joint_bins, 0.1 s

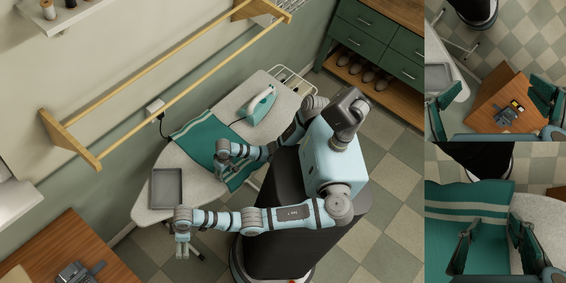R joints 16 -8 92 -8 -114 45, 355 -170 903, -12 0 -99, 70 71 -8, 55. L joints 65 0 45 0 -110 0, 552 212 1086, 0 0 -100, 0 100 0, 120. Torso joints 490. Camera 568 733 2571, -8 -54 -84, -100 4 7

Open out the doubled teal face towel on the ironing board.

123 133 138 138 128 129 112 128 128 128 128 128 128 255 128
